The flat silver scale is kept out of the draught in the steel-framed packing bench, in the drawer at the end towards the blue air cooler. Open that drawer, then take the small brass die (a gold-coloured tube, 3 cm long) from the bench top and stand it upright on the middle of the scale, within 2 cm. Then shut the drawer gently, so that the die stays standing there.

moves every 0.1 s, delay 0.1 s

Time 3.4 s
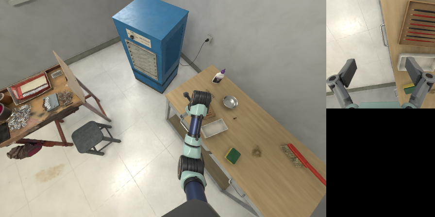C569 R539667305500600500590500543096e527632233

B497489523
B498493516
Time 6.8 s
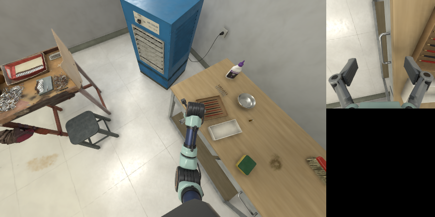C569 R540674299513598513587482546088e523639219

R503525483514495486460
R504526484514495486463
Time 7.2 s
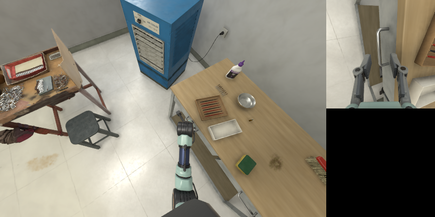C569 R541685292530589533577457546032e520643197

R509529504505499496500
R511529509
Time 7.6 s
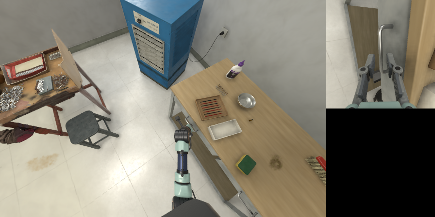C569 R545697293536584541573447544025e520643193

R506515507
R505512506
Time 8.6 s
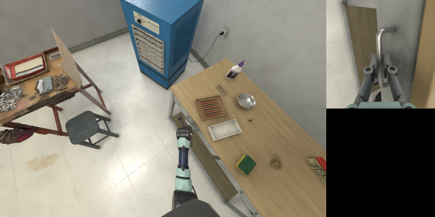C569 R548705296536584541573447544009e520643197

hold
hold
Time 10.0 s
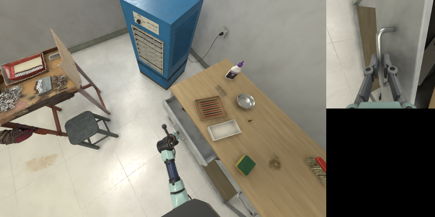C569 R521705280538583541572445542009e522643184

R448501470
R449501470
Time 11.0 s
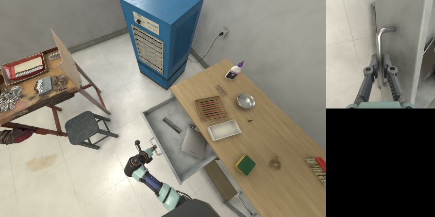C569 R481705256538583542572445543009e522643190

hold
hold
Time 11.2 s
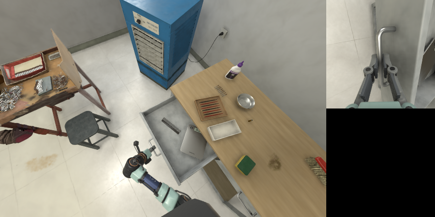C569 R480705255538583541572445543009e521643190

hold
R495501498499499501516
R498500500
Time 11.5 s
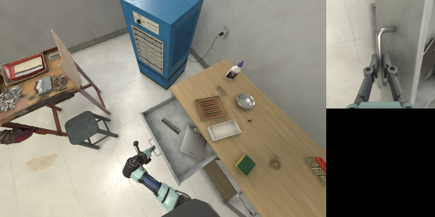C569 R480705255538583541572446543009e521643190

R499500500
R501498501
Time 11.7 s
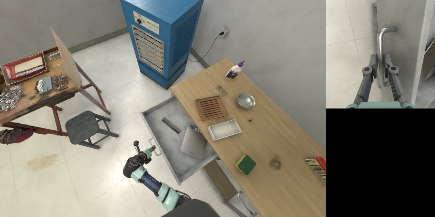C569 R480705255537583541572446543016e522643191

R499493497
R494487493
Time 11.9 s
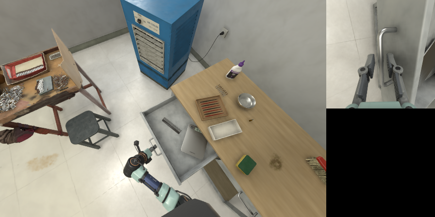C569 R480704255537583541572446544025e522643190

R491478491
R490470490500501501509
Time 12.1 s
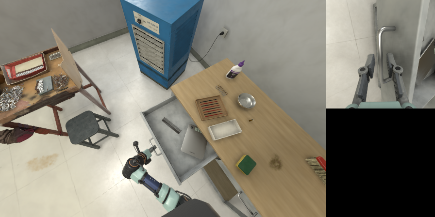C569 R479702254537583541572447544025e522643190

R496461494502504503500
R504455501504508505500
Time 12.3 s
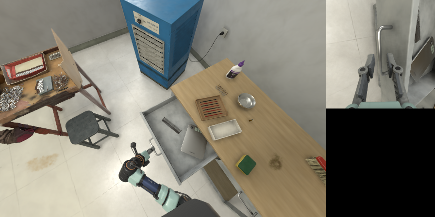C569 R477695251536584541573447544025e523643190

R514452507505510507500
R523453511506512508500
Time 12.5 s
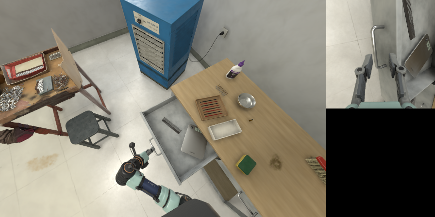C569 R477686251535584541577449538034e523643190

R535462513506512508500
R544470515506513508500
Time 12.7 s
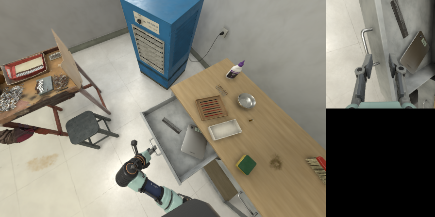C569 R482676253533585542583453530034e525643188

R550480515506512508500
R552486516507512508500
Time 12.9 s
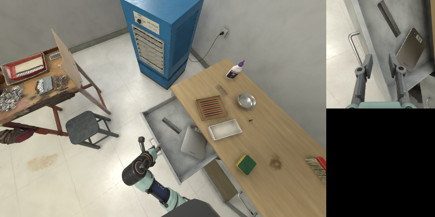C569 R491669257531585542588458521034e528642184

R554489516507511507500
R555490516506511507500
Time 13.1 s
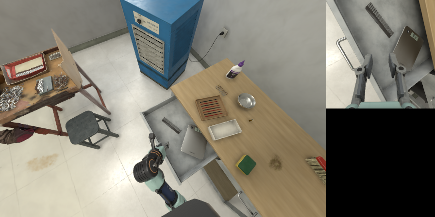C569 R501666260529586543592463512034e530641179

R556491515506511507500
R555492515507512506500
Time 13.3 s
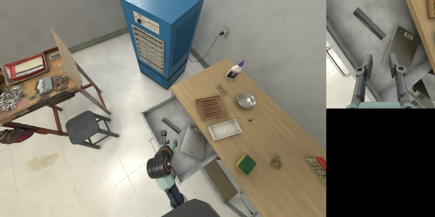C569 R513664264527586544595469503034e529640173

R556493515507512507500
R556494514506511507500
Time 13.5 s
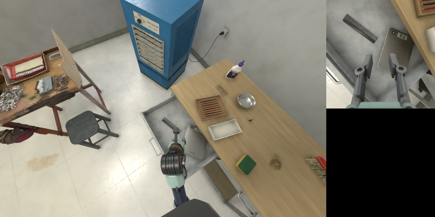C569 R524662267526585546596474494034e524640170

R556494514504509505500
R557494514503508504500
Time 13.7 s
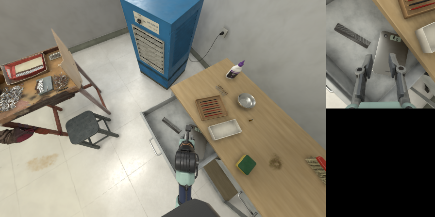C569 R536661270524585547597480486034e519641172

R557495513501506503500
R558495512500505502500
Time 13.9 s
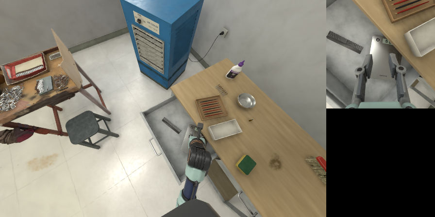C569 R547660273523585547597484481034e516642178

R558496513500505502500
R556497512499505502500
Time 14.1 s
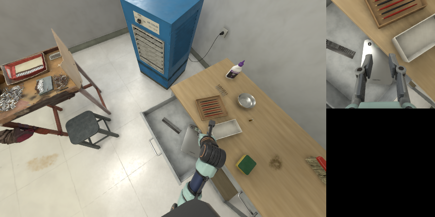C569 R559659276523585547596486477034e517643186

R557496512499504502500
R556496512499504502500
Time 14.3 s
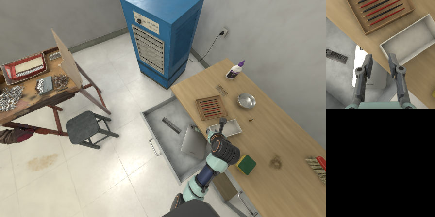C569 R571658278523586545596488474034e521643194

R558497512499504502500
R557498511500504502500
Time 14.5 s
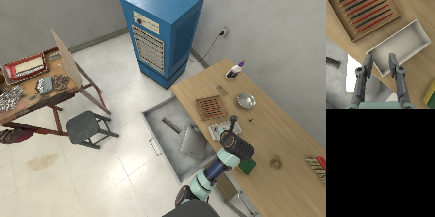C569 R583657281522587544596490472034e528642202

R556497510500505502500
R556497511499505502500
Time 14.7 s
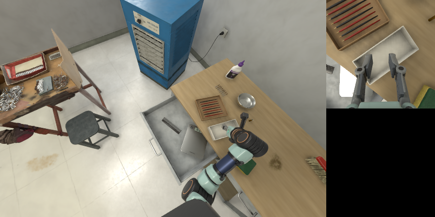C569 R595657284521587544595492470034e535640208

R557498512499504502500
R556501511499504502500
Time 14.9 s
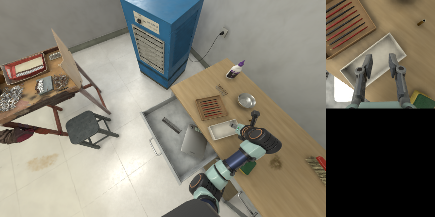C569 R607657286521588542594494467034e543637214

R557504510500505503500
R556507511500505503500
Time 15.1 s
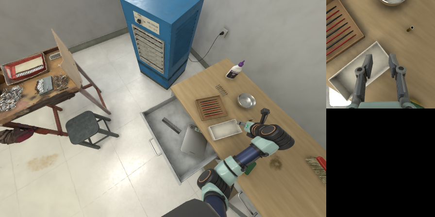C569 R618657289520589541593495464034e552632219

R551513510499504502500
R546517509499504502500
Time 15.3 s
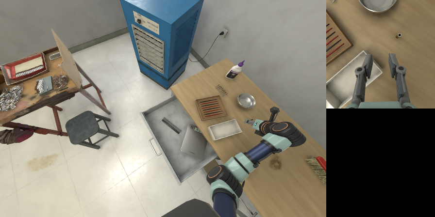C569 R630658291519590540592498461034e560627223

R534516507
R521512504500502500500
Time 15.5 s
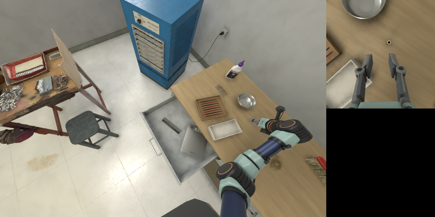C569 R639662293518590539591500459034e568620226

R509508501
hold
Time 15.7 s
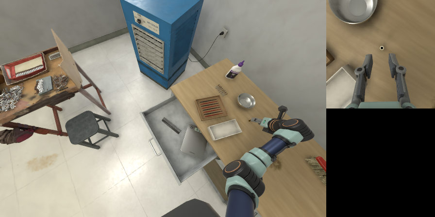C569 R644665295518590539591500458034e571617228

hold
hold
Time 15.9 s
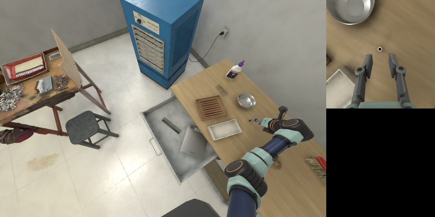C569 R645665295518590539591500458034e572616228

R501505503
R502510505
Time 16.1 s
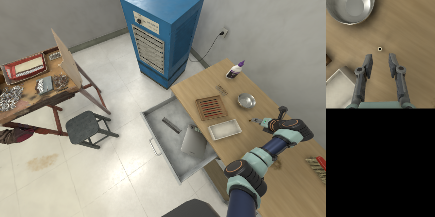C569 R645665295518590539591500458034e572616228

R502515508
R503518509
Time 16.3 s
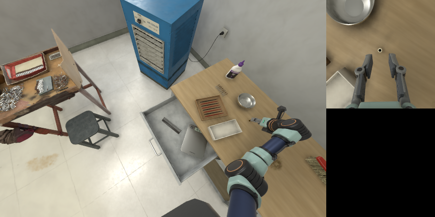C569 R645668296518590539591500458034e572615229

R503519509
R503516507
